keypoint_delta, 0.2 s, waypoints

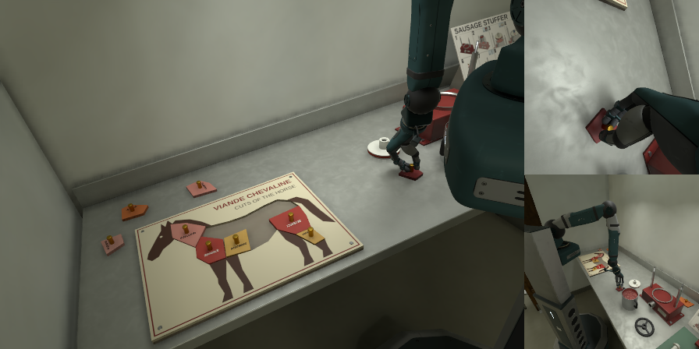R 352 605 829, 46 88 -8, -63 40 67, 12, tips 15 33 125, 24 58 126, 7 62 126. Base. Camera 637, -8 57 82, 99 14 0

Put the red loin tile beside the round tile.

R501503500496503505504497495t500504500i500500499m500494500 B500500500
